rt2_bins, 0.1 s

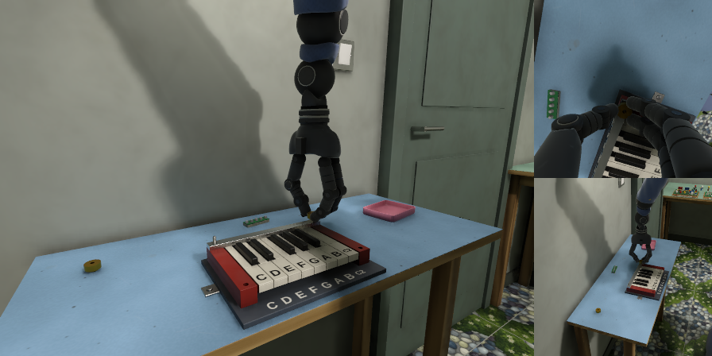R 333 -732 867, -1 -1 -100, -43 90 0, 12, tips 0 -19 176, 15 15 177, -15 17 177. Base. Camera 608 -241 1047, -33 -92 -20, -94 34 -1

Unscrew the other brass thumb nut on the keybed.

0 128 128 128 129 129 167 255 128 128 128 128 128 128 128 128 128 128 128 128
